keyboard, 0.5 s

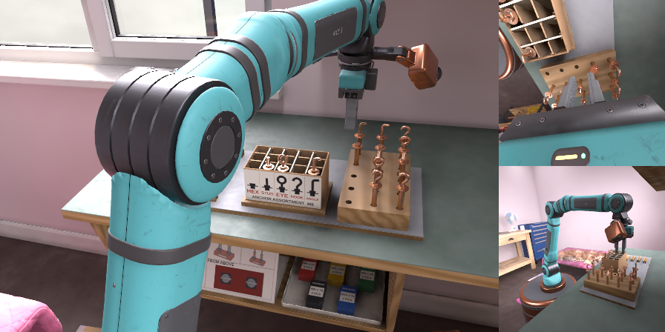R 190 434 865, 0 100 0, 30 1 95, 22. Base. Camera 613, -3 53 85, 100 6 0

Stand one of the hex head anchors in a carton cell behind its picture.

> d10 f14 w8
